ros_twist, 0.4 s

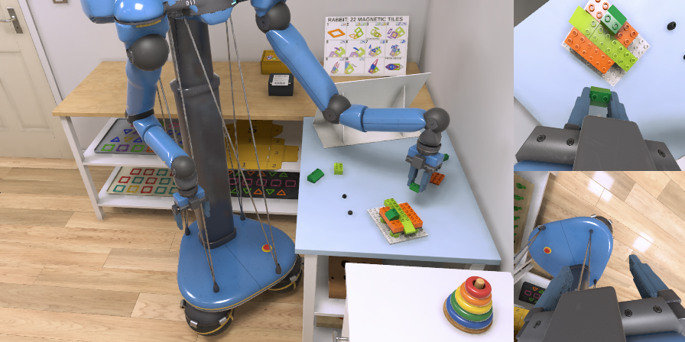R 180 -212 734, 0 0 -100, 0 -100 0, 94. L 610 384 872, 2 -13 -99, -99 -15 0, 31. Base. Camera 1236 -593 1756, -68 42 -60, 56 83 -5

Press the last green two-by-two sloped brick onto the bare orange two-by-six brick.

right_twist: {linear: {x: 0.000, y: 0.000, z: 0.000}, angular: {x: 0.00, y: 0.00, z: 0.00}}
right_gripper: {position: 0.094}
left_twist: {linear: {x: 0.056, y: -0.090, z: 0.011}, angular: {x: 0.00, y: 0.01, z: -0.72}}
left_gripper: {position: 0.000}
cmd_vel: {linear: {x: 0.000, y: 0.000}, angular: {z: 0.000}}
